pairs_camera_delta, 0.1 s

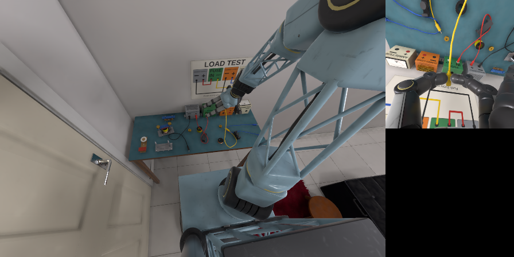R 199 -136 848, -10 24 97, -95 26 -17, 4, tips 0 -16 158, 30 126 156, 0 11 160, -30 126 156. Camera 1665, 0 -56 -83

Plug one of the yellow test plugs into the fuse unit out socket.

position x=-8 y=+11 z=+37 rotation rx=-7.7 ry=-6.0 rz=+5.3 grip=-4 thumb thumb_x=+0 thumb_y=+15 thumb_z=-10 index index_x=+0 index_y=-1 index_z=+0 middle middle_x=+0 middle_y=-23 middle_z=-16 ring ring_x=+0 ring_y=+0 ring_z=+0
